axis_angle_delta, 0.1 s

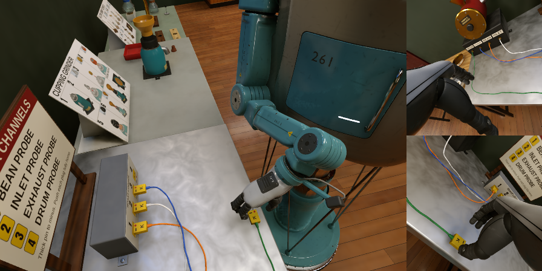R 356 -17 68, -4 -6 -100, 82 -57 0, 48, tips 15 15 125, 21 77 126, 4 78 126. L 428 221 245, 0 0 -100, -100 0 0, 96, tips 15 12 123, 21 -106 124, 4 -106 125. Base. Camera 595 96 600, -46 -53 -72, -69 72 -9

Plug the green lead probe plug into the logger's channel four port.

right position: -0.4 -0.4 -2.9; rotation: -0.06 0.05 1.00 0.9; gripper: 3.9; thumb: 0.0 0.5 0.0; index: 0.0 -0.6 0.0; middle: 0.0 -0.5 0.0
left position: 0.0 0.0 0.0
